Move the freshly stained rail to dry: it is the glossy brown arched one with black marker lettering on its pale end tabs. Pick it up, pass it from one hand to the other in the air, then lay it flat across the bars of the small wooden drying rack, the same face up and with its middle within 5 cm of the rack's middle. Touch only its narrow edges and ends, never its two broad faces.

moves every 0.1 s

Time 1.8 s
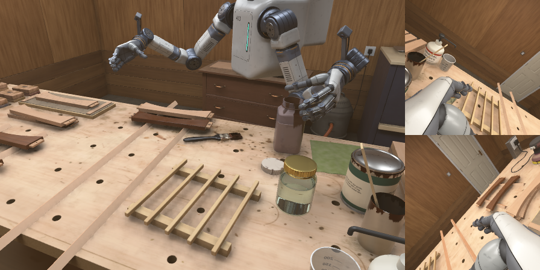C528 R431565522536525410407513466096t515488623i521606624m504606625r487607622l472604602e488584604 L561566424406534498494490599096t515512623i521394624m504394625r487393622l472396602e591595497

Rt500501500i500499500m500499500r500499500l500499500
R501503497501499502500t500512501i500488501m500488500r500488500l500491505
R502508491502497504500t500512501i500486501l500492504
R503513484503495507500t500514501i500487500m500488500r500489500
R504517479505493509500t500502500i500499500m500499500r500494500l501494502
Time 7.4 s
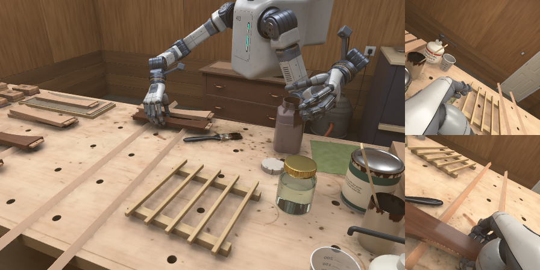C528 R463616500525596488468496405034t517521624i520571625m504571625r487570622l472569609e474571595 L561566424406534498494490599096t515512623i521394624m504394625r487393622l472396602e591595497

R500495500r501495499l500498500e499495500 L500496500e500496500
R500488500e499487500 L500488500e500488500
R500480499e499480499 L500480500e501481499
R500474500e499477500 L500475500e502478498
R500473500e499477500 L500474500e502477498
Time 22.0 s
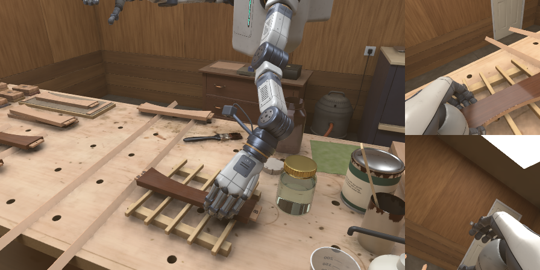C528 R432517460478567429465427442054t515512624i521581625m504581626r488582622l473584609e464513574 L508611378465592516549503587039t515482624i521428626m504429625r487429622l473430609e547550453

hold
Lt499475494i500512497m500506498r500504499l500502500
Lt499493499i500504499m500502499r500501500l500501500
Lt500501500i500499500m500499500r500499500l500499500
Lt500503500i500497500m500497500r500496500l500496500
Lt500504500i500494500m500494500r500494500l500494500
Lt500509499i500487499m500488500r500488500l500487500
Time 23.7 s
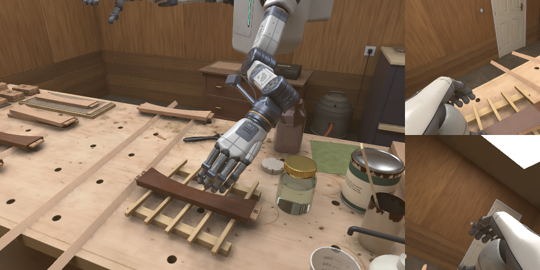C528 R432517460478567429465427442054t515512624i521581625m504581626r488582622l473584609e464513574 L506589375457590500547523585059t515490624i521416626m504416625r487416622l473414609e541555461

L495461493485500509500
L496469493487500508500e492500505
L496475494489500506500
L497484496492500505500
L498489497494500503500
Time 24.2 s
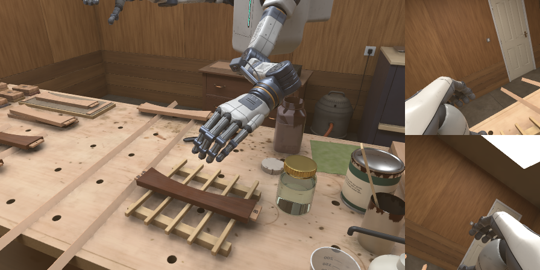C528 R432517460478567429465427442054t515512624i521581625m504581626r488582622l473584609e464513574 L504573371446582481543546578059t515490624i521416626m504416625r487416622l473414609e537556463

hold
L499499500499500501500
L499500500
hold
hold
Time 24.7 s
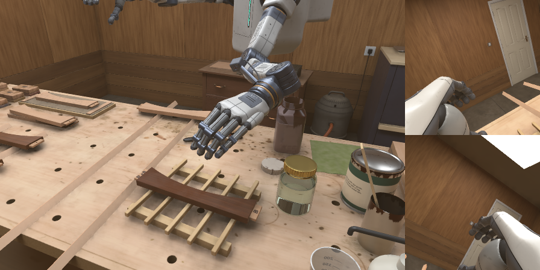C528 R432517460478567429465427442054t515512624i521581625m504581626r488582622l473584609e464513574 L503571371444580478542550576059t515490624i521416626m504416625r487416622l473414609e537556463

hold
hold
hold
hold
hold
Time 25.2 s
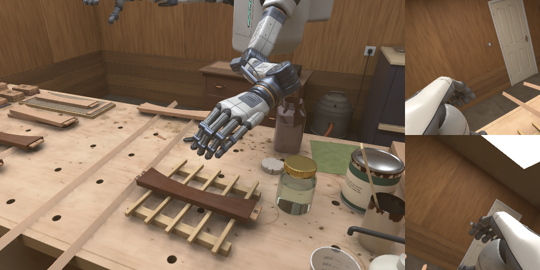C528 R432517460478567429465427442054t515512624i521581625m504581626r488582622l473584609e464513574 L503571371444580478542550576059t515490624i521416626m504416625r487416622l473414609e537556463

hold
hold
hold
hold
hold
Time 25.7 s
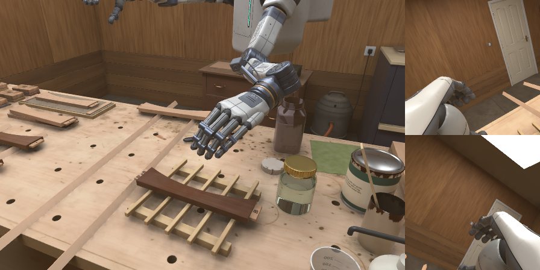C528 R432517460478567429465427442054t515512624i521581625m504581626r488582622l473584609e464513574 L503571371444580478542550576059t515490624i521416626m504416625r487416622l473414609e537556463

done
